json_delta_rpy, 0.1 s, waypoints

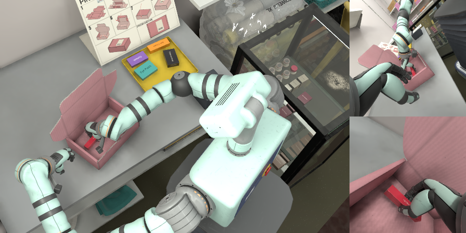R 512 107 880, -1 0 -100, 100 0 -1, 15, tips 12 24 104, 17 51 106, 3 52 105. L 462 282 1012, 2 -9 -100, -18 98 -9, 34, tips 13 -16 104, 18 -63 105, 4 -63 105. Base. Camera -76 549 2340, 24 -42 -87, -80 -60 7

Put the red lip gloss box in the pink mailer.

{"right": {"position": {"x": 1.9, "y": -1.2, "z": -8.6}, "rotation": {"roll": 0.3, "pitch": -0.3, "yaw": -0.1}, "grip": 0.00, "thumb": {"thumb_x": 1.6, "thumb_y": 16.5, "thumb_z": -5.1}, "index": {"index_x": -0.1, "index_y": -12.9, "index_z": -4.9}, "middle": {"middle_x": 0.3, "middle_y": -4.9, "middle_z": -2.4}}, "left": {"position": {"x": 0.0, "y": 0.2, "z": -0.3}, "rotation": {"roll": 0.0, "pitch": 0.1, "yaw": -0.4}, "thumb": {"thumb_x": 0.1, "thumb_y": -0.1, "thumb_z": 0.0}, "index": {"index_x": -0.5, "index_y": -0.5, "index_z": -0.1}, "middle": {"middle_x": -0.6, "middle_y": 1.1, "middle_z": 0.4}}}
